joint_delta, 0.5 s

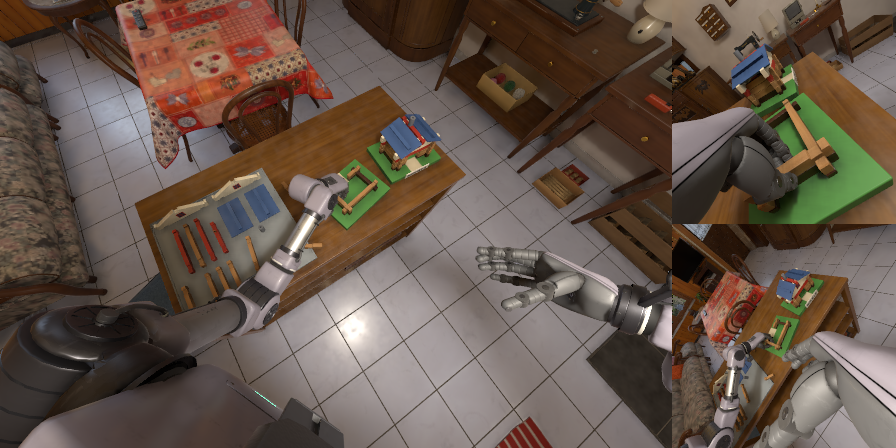R joints -35 128 120 12 36 167, 399 -174 427, -50 80 -33, 77 24 -59, 96, tips 15 -12 123, 26 105 124, 5 106 125, -16 106 122, -40 102 103. L joints 12 -2 87 10 -60 -17, 562 218 62, 6 -4 -100, -96 26 -7, 9, tips 15 -33 124, 21 -57 126, 5 -57 125, -12 -42 56, -28 -40 51. Torso joints 770. Base. Head 30 69. Camera 209 28 838, 32 18 -93, 50 -87 0

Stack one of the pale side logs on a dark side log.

Rt500500500r500500500 L500500500500499500514t500508500i501491500m500492500r500501504l500501503 B500500500
